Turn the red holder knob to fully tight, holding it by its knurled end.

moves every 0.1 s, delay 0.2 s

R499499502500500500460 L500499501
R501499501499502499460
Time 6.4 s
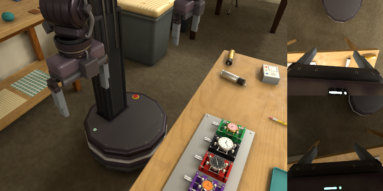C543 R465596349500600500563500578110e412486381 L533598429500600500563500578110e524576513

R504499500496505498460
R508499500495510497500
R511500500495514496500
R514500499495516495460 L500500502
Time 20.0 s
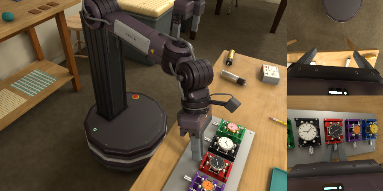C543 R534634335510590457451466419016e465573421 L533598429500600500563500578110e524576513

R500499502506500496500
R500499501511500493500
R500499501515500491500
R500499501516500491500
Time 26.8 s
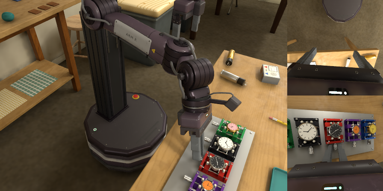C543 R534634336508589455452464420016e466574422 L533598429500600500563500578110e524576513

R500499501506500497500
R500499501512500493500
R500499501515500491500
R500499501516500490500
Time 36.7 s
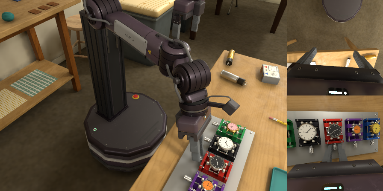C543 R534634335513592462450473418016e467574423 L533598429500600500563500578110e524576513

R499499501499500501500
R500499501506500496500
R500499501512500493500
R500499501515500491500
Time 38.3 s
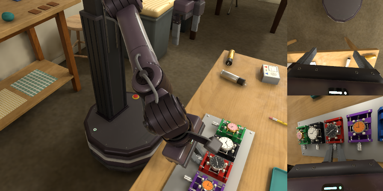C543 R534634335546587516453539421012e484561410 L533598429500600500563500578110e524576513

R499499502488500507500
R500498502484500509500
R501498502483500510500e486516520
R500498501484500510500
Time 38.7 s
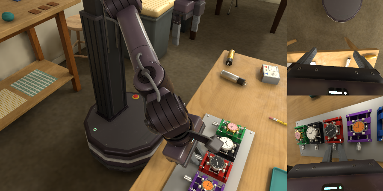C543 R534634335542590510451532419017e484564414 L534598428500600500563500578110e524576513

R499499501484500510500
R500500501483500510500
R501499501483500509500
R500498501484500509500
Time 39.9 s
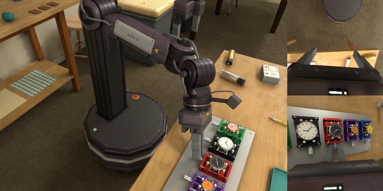C543 R534634335506587451453459422012e464574421 L534598429500600500563500578110e524576513

R500498501516500490500
R500498501516500490500
R500498501516500491500
R500498501515500491500
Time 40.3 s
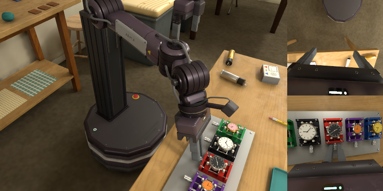C543 R534634335516593468449480416012e471573424 L533598429500600500563500578110e524576513

R500499501515501490500
R499499501516501490500
R499499501516500491500
R499499501515500491510
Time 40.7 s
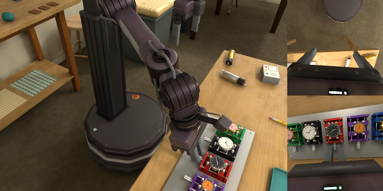C543 R534634335533594495449513415012e480568421 L533598429500600500563500578110e524576513

R500499501512500493505
R500499501509500495500
hold
hold
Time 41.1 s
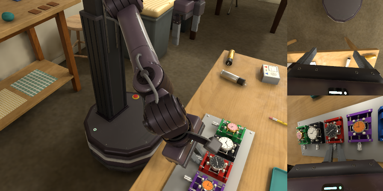C543 R534634335546587516453539421012e484561411 L533598429500600500563500578110e524576513

hold
R499498502500500500500
hold
hold
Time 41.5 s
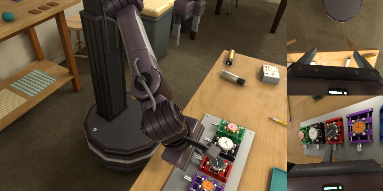C543 R534634335548586519453543423017e484560408 L534598429500600500563500578110e524576513

hold
hold
hold
hold
hold
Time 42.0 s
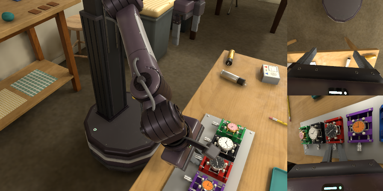C543 R534634335548586520454544423017e484560408 L533598429500600500563500578110e524576513

R500499502
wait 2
R500498502
hold
R500499502498500501500
R500499502494500503500
R499499502490500506500
R499499502487500509500
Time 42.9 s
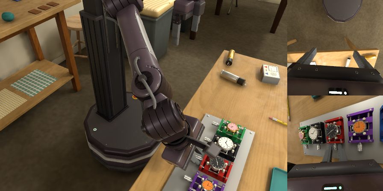C543 R534634335547587518453541422017e484560409 L533598428500600500563500578110e524576513

R500498501484500510500
R500499501483500510500e484515518
R500499501483500509500
R499499501484500509500
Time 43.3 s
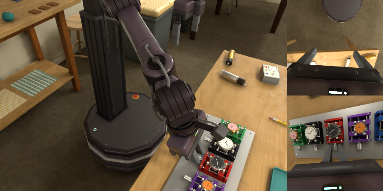C543 R534634335536593501450521416017e483566418 L533598429500600500563500578110e524576513

R500499501484500510500
R500499502483500510500
R500499502483500510500
R500499502484500510500
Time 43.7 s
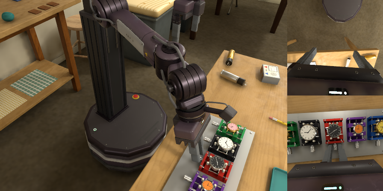C543 R534634335522595477449492415017e473572424 L533598429500600500563500578110e524576513

R500499501486500509483
R500499501489500506500e491499489
R500499501
R499499501502500499500
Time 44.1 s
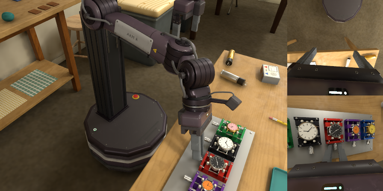C543 R534634336507588453452462421017e466574422 L533598429500600500563500578110e524576513

R500499502509500495500
R501498502513500492500
R500498502515500491500
R500498501516500490500
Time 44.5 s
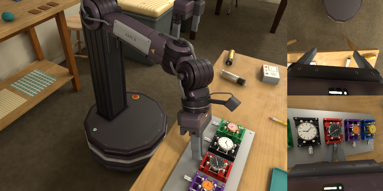C543 R534634335511591459451469418012e465574422 L533598429500600500563500578110e524576513

R500499501516501490500
R500499501515501491500
R500499501516501491500
R500499501516500491500
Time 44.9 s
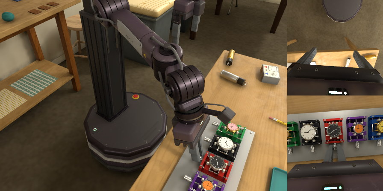C543 R534634335524595480449495414012e474572424 L533598429500600500563500578110e524576513

R500499502516500491500
R500499502516501491500
R500499502514501492510
R500499502510501494505
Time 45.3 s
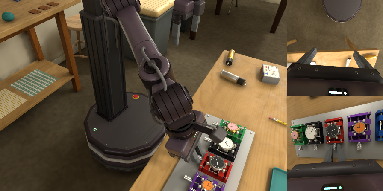C543 R534634335540591507451528418012e483565417 L533598428500600500563500578110e524576513

hold
R499498501497500502500
R498499500491500506500
R498499500486501509500
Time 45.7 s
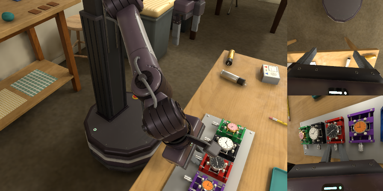C543 R534634336547587518453541422022e484561410 L534598429500600500563500578110e524576513

R499499501484501510500
R500499502483500510500
R500499501483500510500e480514514
R500499501483500510500
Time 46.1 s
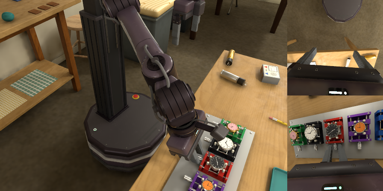C543 R534634335534594499449517416017e482566418 L533598429500600500563500578110e524576513

R499499501484500509500
R500499502484500509500
R500498501483500510500
R500499502483500510500
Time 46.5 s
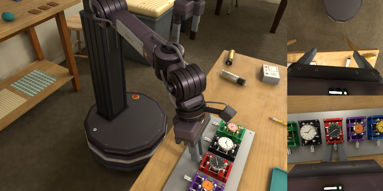C543 R534634335520595474448488415017e473572424 L533598429500600500563500578110e524576513

R500500502486500509483
R500499501489500507500
hold
R500499501502500498500e500499499
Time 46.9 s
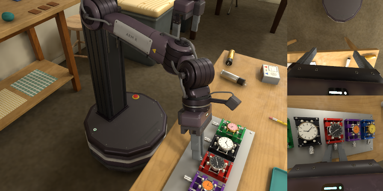C543 R534634336507588453452462421017e465574422 L533598429500600500563500578110e524576513

R500499501509500494500
R500499502514499492500
R500499502516500491500
R500499502516500491500
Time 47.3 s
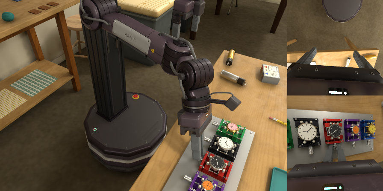C543 R534634335511590459450469419011e465573421 L533598429500600500563500578110e524576513

R500499502516500490500
R499499502516500490500
R499499502516500491500
R499499502516500491500
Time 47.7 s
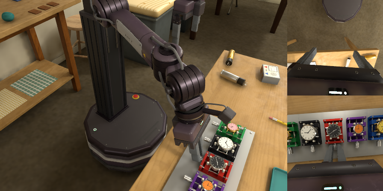C543 R534634335526595483448499414011e474572424 L533598428500600500563500578110e524576513

R499500502516500491500
R499500502516500491500
R499500502514500492510
R500500503511500494505
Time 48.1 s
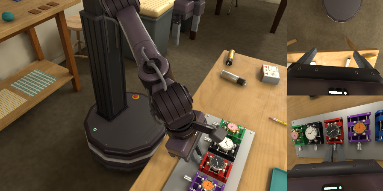C543 R534634335541591507451528418011e482565417 L533598429500600500563500578110e524576513

R500499503507500497500
hold
hold
hold
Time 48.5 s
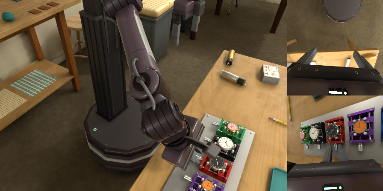C543 R534634336548585520454544423017e484560408 L533598429500600500563500578110e524576513

hold
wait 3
R499499500
hold
hold
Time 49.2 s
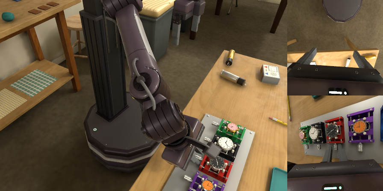C543 R534634335548586520454544423016e484560408 L533598429500600500563500578110e524576513

hold
R499498502496500502500
R499499502492500505500
R500499502488500507500
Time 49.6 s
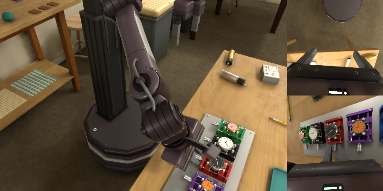C543 R534634335548586520454543423016e484560408 L533598428500600500563500578110e524576513

R500499501485500509500
R500499502484500510500
R500499502484500510500e482516516
R500499501483500510500
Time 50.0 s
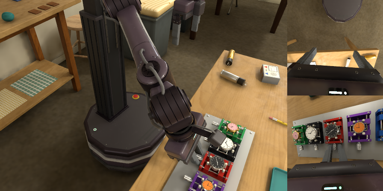C543 R534634335540591507450528418016e483565417 L533598429500600500563500578110e524576513

R499499501483500509500
R500499501484500509500
R500499501484500510500
R500499502483500510500
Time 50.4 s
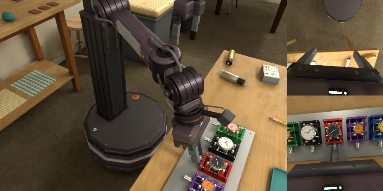C543 R534634335524595480449495414016e474572423 L533598429500600500563500578110e524576513

R500499502484500509483
R500499502487500508500
R499499501491500505500
R500499501498500501500
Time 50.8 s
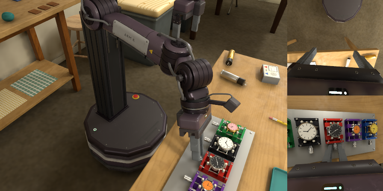C543 R534634335512591460451470418016e465574422 L534598429500600500563500578110e524576513

R500499501506500497500
R500499501512500493500
R500499500515500491500
R500499500516500490500
